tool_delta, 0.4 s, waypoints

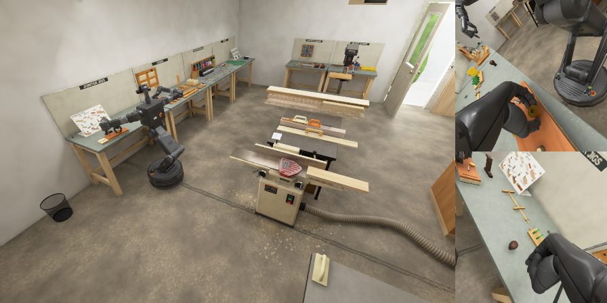R -1075 1222 2895, 0 100 0, -100 0 -3, 0, tips 21 44 80, 17 48 125, 6 44 75, -10 40 67, -22 38 60. L -1429 1380 2316, 0 100 0, -72 0 -70, 28, tips 15 -24 124, 25 -67 126, 6 -67 125, -10 -43 57, -22 -41 52. Base. Camera 2289, -1 59 80, 100 1 0

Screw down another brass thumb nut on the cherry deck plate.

R500500501t500500500i500500500m500500500r500500500l500500500 L501499500500499410501t500499501i499499500m500499501r500500507l501502505 B500499500
